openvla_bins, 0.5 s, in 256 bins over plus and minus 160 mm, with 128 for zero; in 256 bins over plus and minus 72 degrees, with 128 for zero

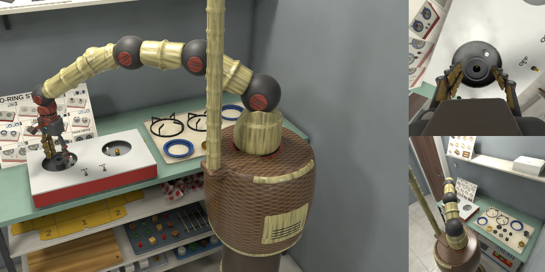R -591 82 1647, 0 84 55, 85 29 -44, 78. Base. Camera 1079, 1 -84 -55

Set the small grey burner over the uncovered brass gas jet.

167 97 136 128 128 128 128 128 128 128
